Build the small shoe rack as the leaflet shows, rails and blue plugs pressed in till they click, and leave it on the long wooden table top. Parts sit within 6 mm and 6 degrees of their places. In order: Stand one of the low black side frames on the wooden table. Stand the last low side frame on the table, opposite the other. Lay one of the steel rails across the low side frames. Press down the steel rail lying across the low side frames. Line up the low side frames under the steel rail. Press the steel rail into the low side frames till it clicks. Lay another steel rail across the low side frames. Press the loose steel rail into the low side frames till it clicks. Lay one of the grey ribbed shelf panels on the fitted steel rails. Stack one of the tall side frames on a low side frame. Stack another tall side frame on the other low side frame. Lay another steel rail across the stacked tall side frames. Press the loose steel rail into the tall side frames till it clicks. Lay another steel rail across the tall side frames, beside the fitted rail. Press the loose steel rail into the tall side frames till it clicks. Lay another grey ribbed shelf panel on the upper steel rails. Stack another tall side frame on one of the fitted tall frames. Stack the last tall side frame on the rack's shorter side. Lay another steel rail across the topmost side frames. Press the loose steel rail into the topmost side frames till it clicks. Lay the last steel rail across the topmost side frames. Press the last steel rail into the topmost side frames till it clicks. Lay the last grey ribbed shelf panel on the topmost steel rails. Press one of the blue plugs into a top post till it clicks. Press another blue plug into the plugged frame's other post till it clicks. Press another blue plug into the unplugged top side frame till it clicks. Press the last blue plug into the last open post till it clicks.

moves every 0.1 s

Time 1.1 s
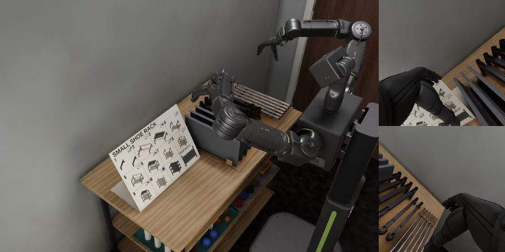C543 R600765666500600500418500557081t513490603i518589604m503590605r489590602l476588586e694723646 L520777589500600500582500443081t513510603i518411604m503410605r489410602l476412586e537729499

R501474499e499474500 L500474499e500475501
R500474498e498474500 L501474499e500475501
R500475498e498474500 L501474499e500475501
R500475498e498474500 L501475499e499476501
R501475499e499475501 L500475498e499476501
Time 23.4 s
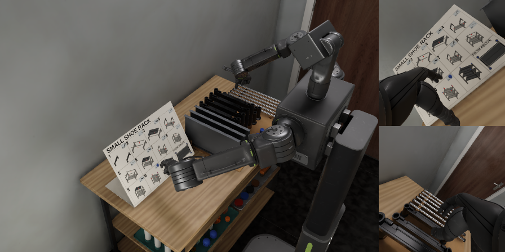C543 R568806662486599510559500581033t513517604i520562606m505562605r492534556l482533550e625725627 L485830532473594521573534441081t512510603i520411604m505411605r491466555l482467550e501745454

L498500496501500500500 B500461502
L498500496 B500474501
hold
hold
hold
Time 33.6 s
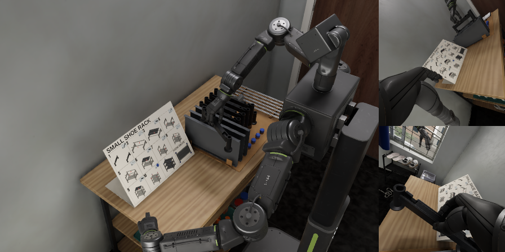C543 R532791565510599488413503451015t514527605i518554605m504554605r492534556l482533550e600709623 L470799436487595527517529406081t512510603i520411604m505411605r491466555l482467550e548744409

R488540467500475500500 L502499500
R489547468500476500500
R490557471500478501500
R492563475500481501500e480563471
R495568482500486501500e486560470
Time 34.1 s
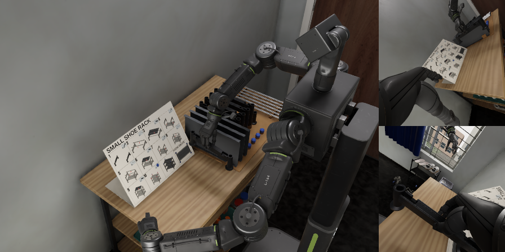C543 R526813553514599492434504425015t514527605i518554605m504554605r492534556l482533550e589732614 L470799436487596527517529406081t512510603i520411604m505411605r491466555l482467550e548744409

R498569488500491501500
R500563494500495501500
R501553497
R502534500
hold
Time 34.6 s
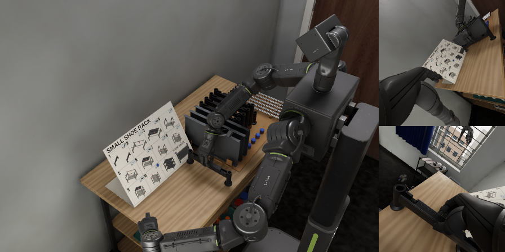C543 R526836550514599493439503421015t514527605i518554605m504554605r492534556l482533550e588753603 L470799436487596527517529406081t512510603i520411604m505411605r491466555l482467550e548744409

hold
R502500501
hold
hold
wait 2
R502499501 L503498501
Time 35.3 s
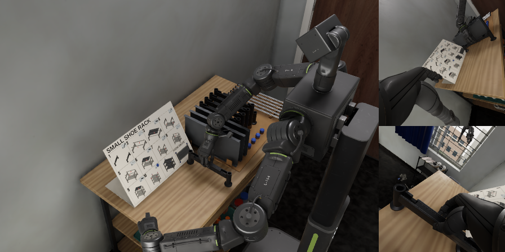C543 R526836550514599493439503421015t514527605i518554605m504554605r492534556l482533550e588754603 L470799436487596527517529406081t512510603i520411604m505411605r491466555l482467550e548744409

hold
hold
R501499501
hold
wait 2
R502503500501500500500
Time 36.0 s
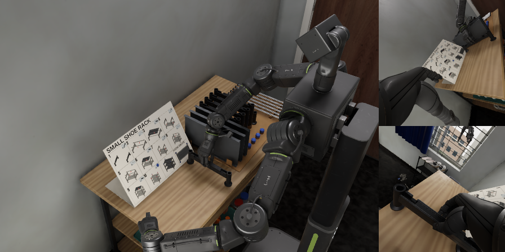C543 R526836551514599493439503421015t514527605i518554605m504554605r492534556l482533550e588754603 L470799436487596527517529406081t512510603i520411604m505411605r491466555l482467550e548744409

R502508499
R502511499501499500500
R502510500
R502508500
R501507500
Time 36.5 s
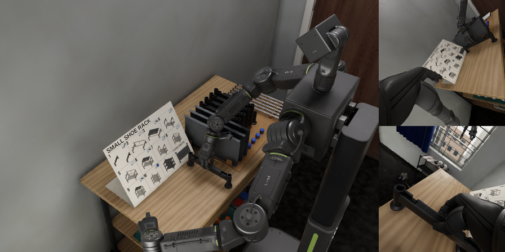C543 R526840551514599494439504421015t514527605i518554605m504554605r492534556l482533550e588757601 L470799436487596527517529406081t512510603i520411604m505411605r491466555l482467550e548744409

R501506500
R501505500
R502503500
hold
Rt498503499i500498501m499499501 L502499501
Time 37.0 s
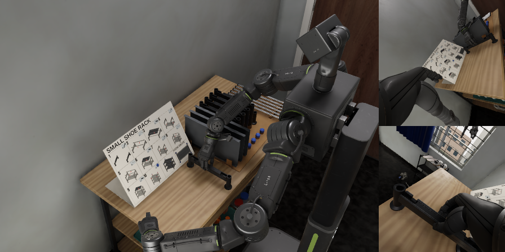C543 R526842551514599494439504421015t514526605i518553605m504554605r492534556l482533550e589758600 L470799436487596527517529406081t512510603i520411604m505411605r491466555l482467550e548744409

Rt498505498i500497501
Rt498507497i500496501m498498501
Rt499511496i500493499m499497499
Rt497489499i500511500m500512500
Rt496478498i499509499m502510498
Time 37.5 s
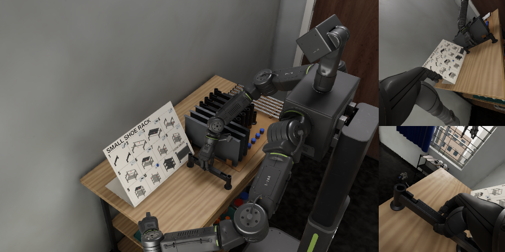C543 R526842551514599494439504421023t511523604i518558607m502559606r492534556l482533550e589758600 L470799436487596527517529406081t512510603i520411604m505411605r491466555l482467550e548744409

R501500501t497476499m503510498
Rt498485499i500509499m501508499
Rt500498500i500506499m500504500
Rt500506501i501504500m499502501
Rt501507501
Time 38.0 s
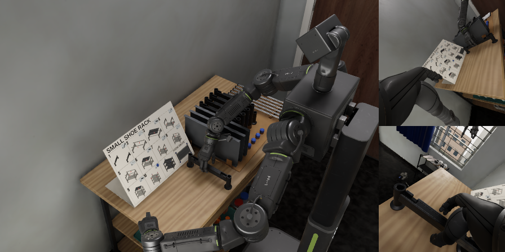C543 R526842551514599494439504421048t509507604i518568606m504568605r492534556l482533550e589758600 L470799436487596527517529406081t512510603i520411604m505411605r491466555l482467550e548744409

hold
Ri500499500
hold
Rt500501500
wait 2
R503476504t503505500i502496500m502495500e497480514 L502479500
R504453508500501502500e499462528 L502463500
R508436516500501503500i502495500m501495500e505449540 L502464500
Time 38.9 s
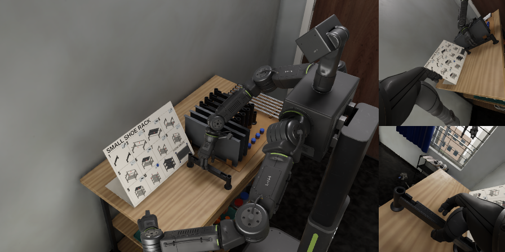C543 R526836552514599494439504421038t512514604i519565606m505565606r492534556l482533550e588753604 L470794436487596527517529406081t512510603i520411604m505411605r491466555l482467550e549743408

R512433523499501505500t502510499i500495499m500495499r500500499l500500499e514450542 L503479501
R515436531499501506500t500501500i500498500m500499500l501500500e523454542
R516439536498501507500e532459541
R518443542498501508500i500501500
R520447546498501509500
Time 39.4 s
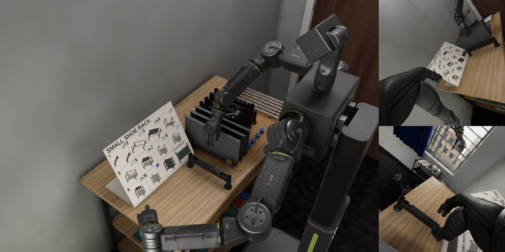C543 R531810564504600493438497422032t512517604i520562606m505562605r492534555l483533550e598733622 L470789436487596527517529406081t512510603i520411604m505411605r491466555l482467550e550741407

R523450550499501510500
R524454552499501511500
R524457555499502511500e561487525
R525460556499502511500e560491519
R525462558499502512500e560494514
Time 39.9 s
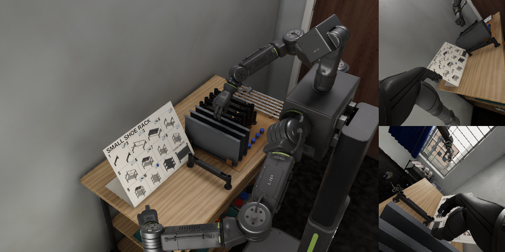C543 R540791586487599492437486424033t512516604i520562605m505562605r492534555l483533550e623726634 L471789436487596527517529406081t512510603i520411604m505411605r491466555l482467550e550741407

R525464559500502512500
R526466560500502513500
R526468561500502513500
R527470562500502513500
R527471563501502513500
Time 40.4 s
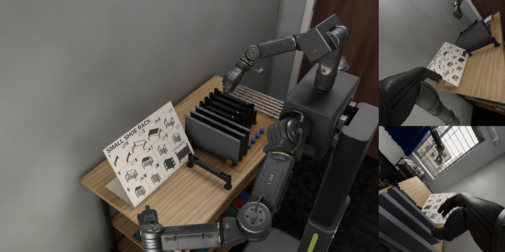C543 R549777611469595493438474426033t512516604i520562605m505562605r492534555l483533550e648727636 L471789436487596527517529406081t512510603i520411604m505411605r491466555l482467550e550741407

R527472563501502513500
R527473563501502513500e532496495
R526474563501502513500e526494495
R526474563501502514500
R526474562501502514500
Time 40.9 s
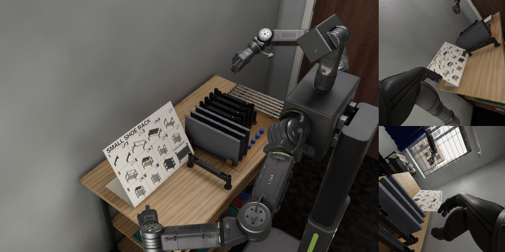C543 R560765638451587495442464427033t512516604i520562605m505562605r492534555l483533550e661725634 L471789436487596527517529406081t512510603i520411604m505411605r491466555l482467550e550741407

R526475561502502513500
R523478554502502511500
R519483544502502509500
R512489527
R506495513501501503500
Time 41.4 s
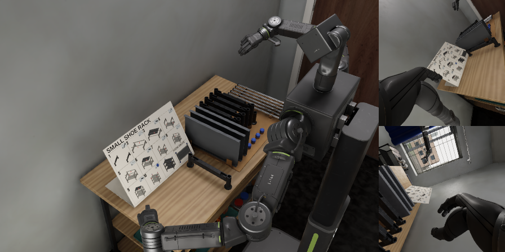C543 R568756659438578498447456427033t512516604i520562605m505562605r492534555l483533550e663726633 L471789436487596527517529406081t512510603i520411604m505411605r491466555l482467550e550741407

R502498503
hold
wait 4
R501500499
L500499499
hold
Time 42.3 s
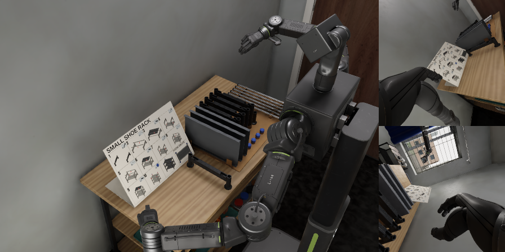C543 R568756660437578499447456427033t512516604i520562605m505562605r492534555l483533550e663726633 L471789436487596527517529406081t512510603i520411604m505411605r491466555l482467550e549741407

hold
hold
L502500500
R501502499 L502502500
R501507499e499506500 L501507500e500505499
R501514499e499513500 L501514500e499511499
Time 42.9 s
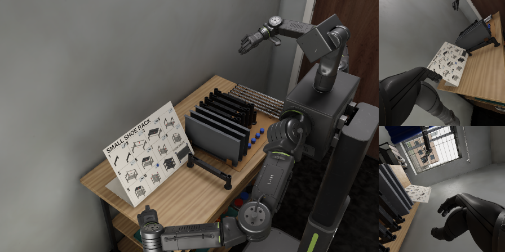C543 R568757660437578499447456427033t512516604i520562605m505562605r492534555l483533550e663726633 L471790436487596527517529406081t512510603i520411604m505411605r491466555l482467550e549742407

R501521500e499522500 L501521500e500520499
R501526500e499527500 L501526500e500526500
R501532500e499530500 L501531499e499529501
R502533500e499530500 L501533499e499529501
R502530499e499529500 L501530499e499528501
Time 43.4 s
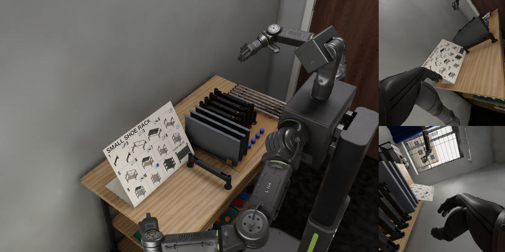C543 R568768660437578499447456427033t512516604i520562605m505562605r492534555l483533550e663737634 L471801436487596527517529406081t512510603i520411604m505411605r491466555l482467550e549752407

R502528499e499527500 L501528500e500526500
R501526499e499527500 L501526500e500527500
R501527500e499527500 L501527500e500528500
R501527500e499528500 L501527500e500529500
R501528500e499529500 L501527500e500528500
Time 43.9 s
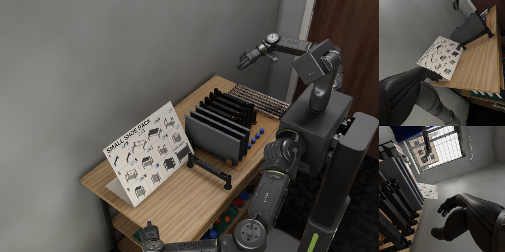C543 R568780660437578499447456427033t512516604i520562605m505562605r492534555l483533550e663748633 L471813436487596527517529406081t512510603i520411604m505411605r491466555l482467550e549764407

R501527500e499528500 L501527500e500527500
R501527499e499528500 L501526500e500527500
R501526499e499527500 L501526500e500527500
R501527499e499528500 L501527499e500528500
R501527500e499528500 L501527499e500528500
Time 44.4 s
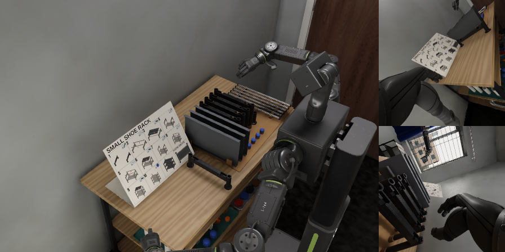C543 R568792660437578499447456427033t512516604i520562605m505562605r492534555l483533550e663760633 L471825436487596527517529406081t512510603i520411604m505411605r491466555l482467550e549775407

R501528500e499529500 L501528499e500528500
R501528500e499529500 L501527500e500528500
R502527500e499528500 L501527500e500528500
R502524500e500527500 L501524500e501527500
R501519500e500524500 L501519500e501525499
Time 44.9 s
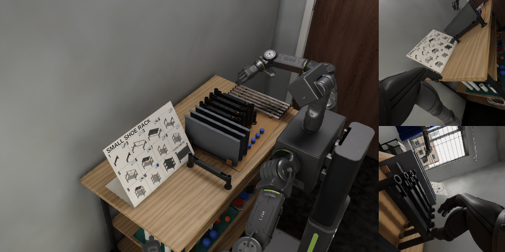C543 R568804660437578499447456427033t512516604i520562605m505562605r492534555l483533550e663772633 L471837436487596527517529406081t512510603i520411604m505411605r491466555l482467550e549787407

R501513499e500517500 L501512500e501517499
hold
hold
hold
R505522506
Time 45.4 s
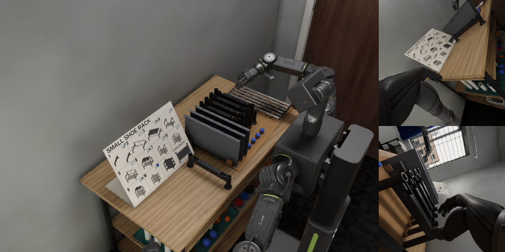C543 R568807660437578499447456427033t512516604i520562605m505562605r492534555l483533550e664776633 L471840436487596527517529406081t512510603i520411604m505411605r491466555l482467550e549792407

R509543511e492518501
R510560513499500500500e488530500
R509561511e488534498
R505551504e490531497 L501500500
R501537499e493524497
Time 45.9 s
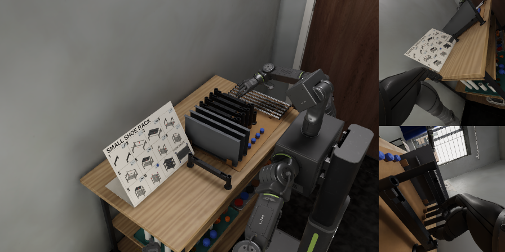C543 R571828664437578498447455428033t512516604i520562605m505562605r492534555l483533550e660787633 L471840436487596527517529406081t512510603i520411604m505411605r491466555l482467550e549791407

R500521497
hold
hold
hold
hold
R499506497
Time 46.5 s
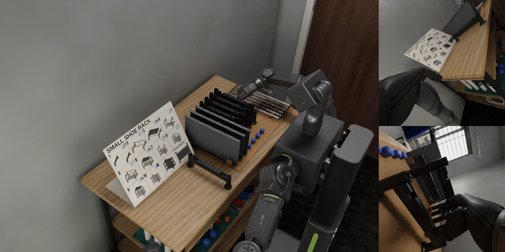C543 R571833663437578498447456428033t512516604i520562605m505562605r492534555l483533550e659790632 L471840436487596527517529406081t512510603i520411604m505411605r491466555l482467550e549792407

R497512494501499500500e497510498
R496516493e496513497
R497515494e496514497
R497513495e497511497
R498512495e498509497
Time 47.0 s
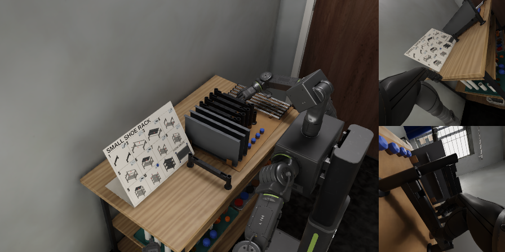C543 R569839661437578498448456427033t512516604i520562605m505562605r492534555l483533550e658795631 L471840436487596527517529406081t512510603i520411604m505411605r491466555l482467550e549791407

R498510495e498510497
R499509496
R499505497
hold
hold
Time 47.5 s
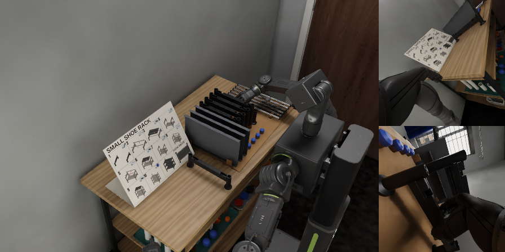C543 R568842660437578498447456427033t512516604i520562605m505562605r492534555l483533550e657797631 L471840436487596527517529406081t512510603i520411604m505411605r491466555l482467550e549791407

hold
Rt501508500i498494500m498494500
Rt502512500i498490500m498491500
hold
Rt501509500
Rt501513499i500496500m500492498
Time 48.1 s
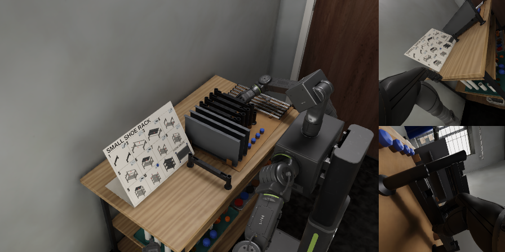C543 R568842660437578499448456427020t513523605i518554606m503557606r492534555l483533550e657797631 L471840436487596527517529406081t512510603i520411604m505411605r491466555l482467550e549791407

Rt502518497i499495499
Rt502521494i499492498
Rt502522492i499490496
Rt501518493i500489496
Rt501516493
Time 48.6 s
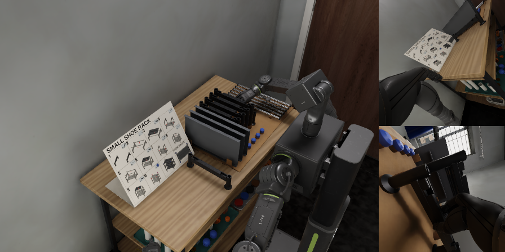C543 R568842660437578499447457427017t513527606i517555606m503557607r492534555l483533550e657797631 L471840436487596527517529406081t512510603i520411604m505411605r491466555l482467550e549791407

hold
hold
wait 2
R501495500
R501491501
R503485504
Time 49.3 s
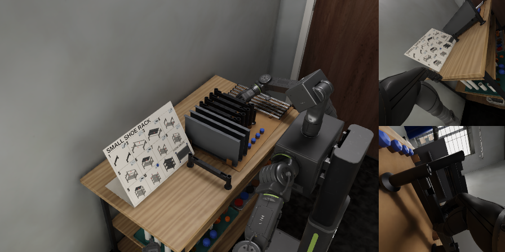C543 R568841660438578499447456427017t513526605i518554605m503556607r492534555l483533550e658797631 L471840436487596527517529406081t512510603i520411604m505411605r491466555l482467550e549791407

R506482507
R509475510
R510472512
R508477509
hold
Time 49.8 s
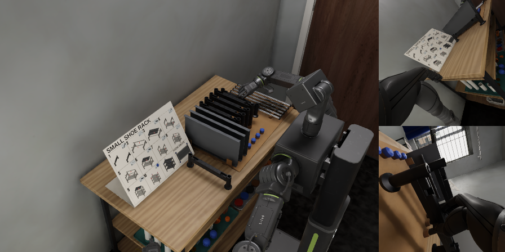C543 R571831664437578499447456427017t513526605i518554605m503556607r492534555l483533550e659793632 L471840436487596527517529406081t512510603i520411604m505411605r491466555l482467550e549791407

hold
R501499501
hold
hold
hold
R501476499 L507489513506501501500
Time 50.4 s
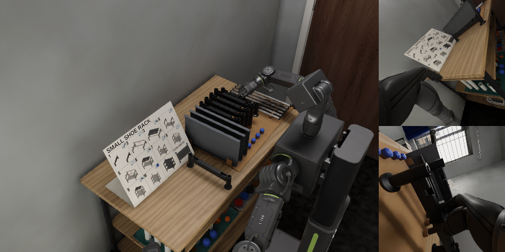C543 R571831664437578498447456427017t513526605i518554605m503556607r492534555l483533550e659793632 L471840436487596527517529406081t512510603i520411604m505411605r491466555l482467550e549791407

R501453499 L512480526511502501500
R501433499501500499500 L517471537516503501500
R501430497e507474504 L519470539518503501500
R498434493 L519470539519503501500
R494440487 L518471537518503501500
